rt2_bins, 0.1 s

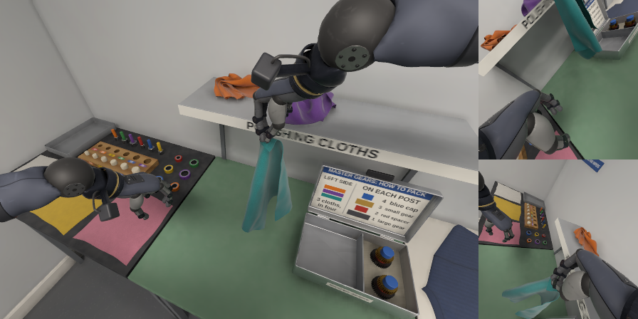R 468 -57 471, 0 0 -100, 86 51 0, 0, tips 18 45 122, 23 53 125, 7 51 124, -11 43 56, -22 42 51. L 455 224 242, 0 -1 -100, -71 70 0, 46, tips 15 -16 124, 23 -77 126, 6 -78 125, -10 -40 66, -22 -40 59. Head 0 43. Camera 133 0 721, 73 0 -68, 0 -100 0

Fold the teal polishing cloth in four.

0 130 133 123 129 128 132 255 128 128 128 128 127 128 128 128 128 128 128 128 128 128 128 128 128 128 128 128 128 133 128 128 128 128 128 128 128 128 128 128 128 128 128 128 128 128 128
